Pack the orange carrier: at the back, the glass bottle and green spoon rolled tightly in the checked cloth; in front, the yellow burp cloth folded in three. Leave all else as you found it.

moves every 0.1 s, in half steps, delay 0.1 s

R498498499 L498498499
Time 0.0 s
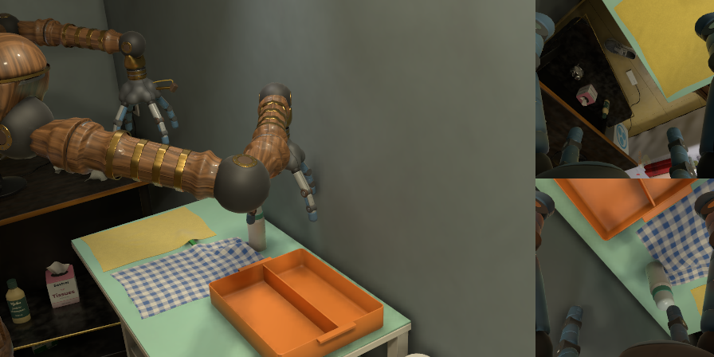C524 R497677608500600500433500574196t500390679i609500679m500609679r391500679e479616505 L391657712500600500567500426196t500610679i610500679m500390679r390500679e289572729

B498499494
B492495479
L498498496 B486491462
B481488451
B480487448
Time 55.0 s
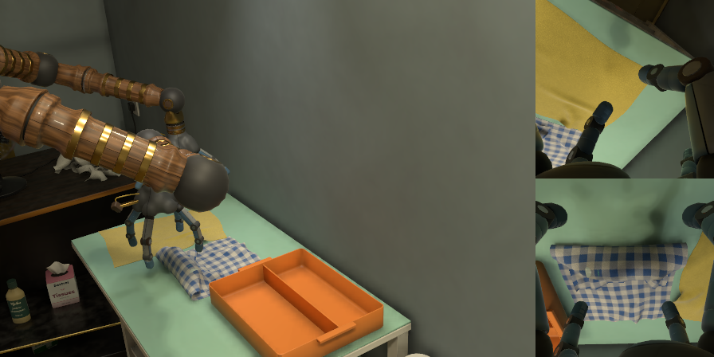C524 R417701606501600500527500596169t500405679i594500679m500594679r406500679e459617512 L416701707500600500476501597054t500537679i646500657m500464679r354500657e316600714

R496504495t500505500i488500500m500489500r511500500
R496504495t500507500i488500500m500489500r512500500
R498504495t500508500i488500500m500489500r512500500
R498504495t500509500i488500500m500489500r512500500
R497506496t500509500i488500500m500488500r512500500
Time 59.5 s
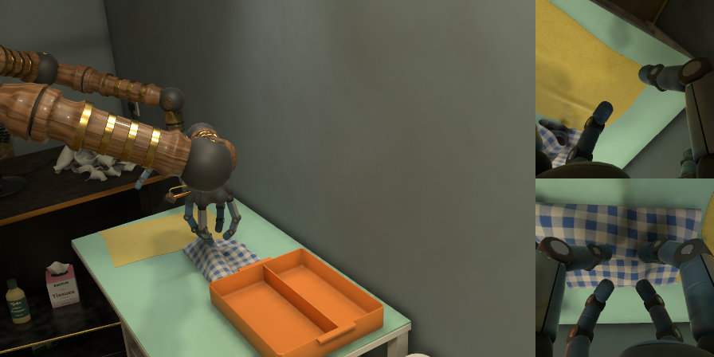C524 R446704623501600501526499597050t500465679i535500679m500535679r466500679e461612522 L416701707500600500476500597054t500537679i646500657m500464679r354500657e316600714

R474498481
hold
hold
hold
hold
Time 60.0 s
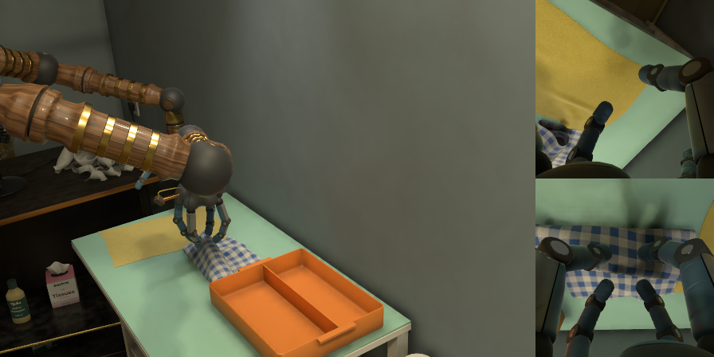C524 R441704619501600500526500597050t500465679i535500679m500535679r466500679e461613519 L416701707500600500476501597054t500537679i646500657m500464679r354500657e316600714

hold
R500498496
hold
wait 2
R478510486500502500500
R456520476
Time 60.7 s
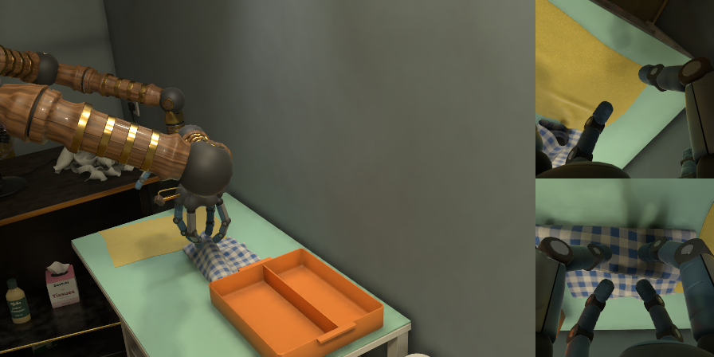C524 R441704619501600500526500596050t500465679i535500679m500535679r466500679e461613518 L416701707500600500476501597054t500537679i646500657m500464679r354500657e316600714

R449524472500502500500
R457524474e491518491
R476530485500502500500e492514498
R502530501e493510508
R526512514
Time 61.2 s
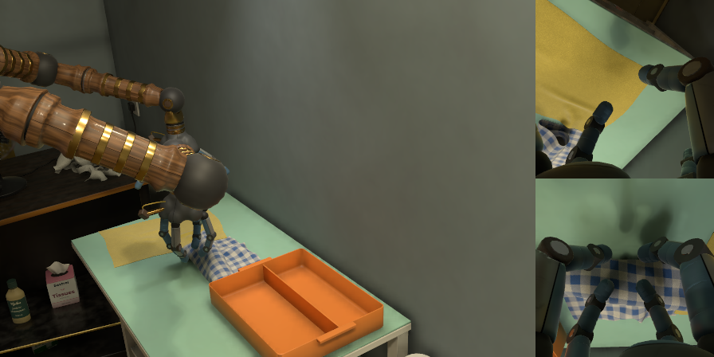C524 R431712614501600500528500596050t500465679i535500679m500535679r466500679e459618516 L416701707500600500476500597054t500537679i646500657m500464679r354500657e316600714

R545490522
R552484526
R554490527
R553496529e504486527
R554502530r499501501e502488530
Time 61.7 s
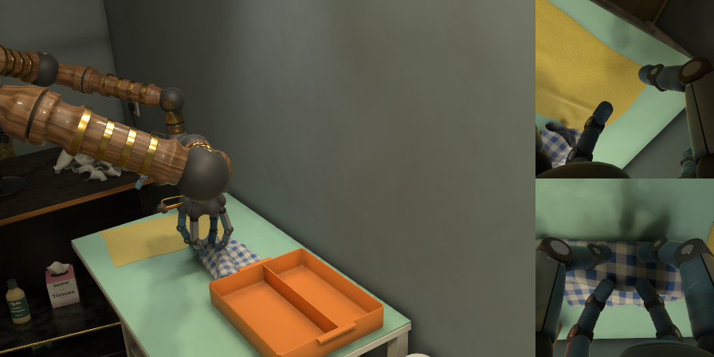C524 R444711621500600500528500596050t500465679i535500679m500534679r466499678e459616520 L416701707500600500476500597054t500537679i646500657m500464679r354500657e316600714

R553510529e497494530
R552514526e494498531
R545506522e496496532
R539496521m501506503e498492529
R540490519m501503502e499490527
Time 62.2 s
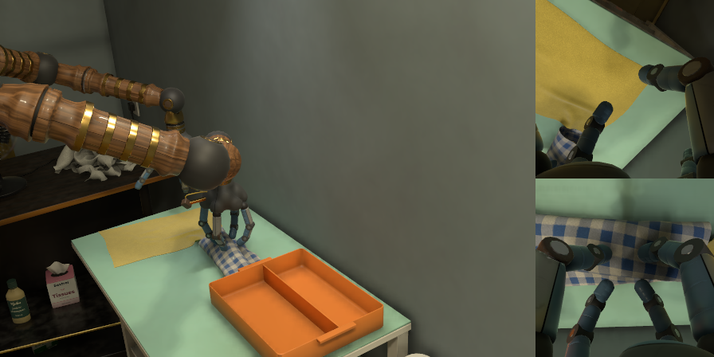C524 R458712629500600500528500596050t500465679i535500679m500534678r465500679e459614528 L416701707500600500476500597054t500537679i646500657m500464679r354500657e316600714

R541492520m500500501e498490529
R540496522m500499500e494492531
R542500523m500499499e493494535
R541504520e491496534
R538500518e493496530
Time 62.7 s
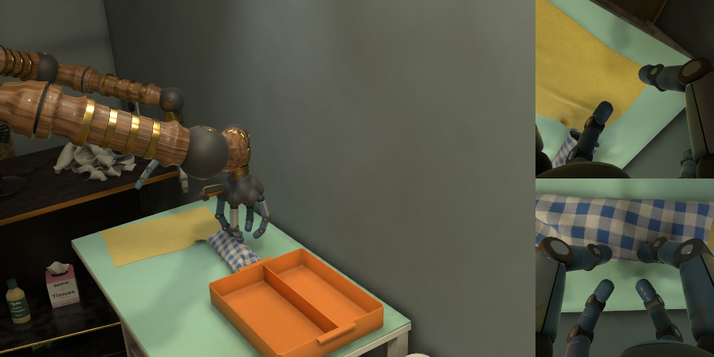C524 R470711636500600499528501596050t500465679i534499678m500535679r465500679e459611535 L416701707500600500476500597054t500537679i646500657m500464679r354500657e316600714

R519480508i501501501e501490514
R496456495e510484494
R467460477e512490474
R443482462e508504464
R431494456e505512462
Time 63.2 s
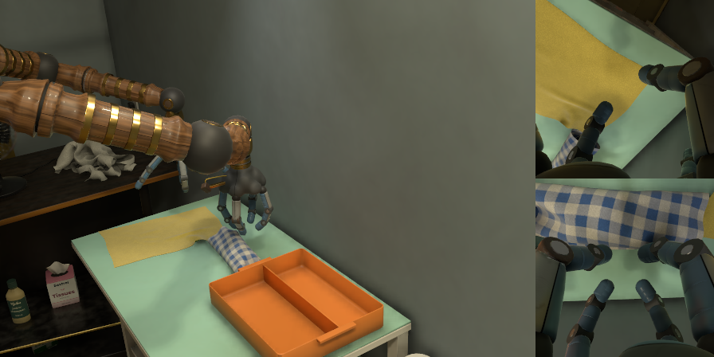C524 R469705635501600500528500596050t500465679i535500679m500535679r465500679e460608535 L416701707500600500476501597054t500537679i646500657m500464679r354500657e316600714

R435494460e502512467
R460496474e500508484
Re498504499
hold
R498500499
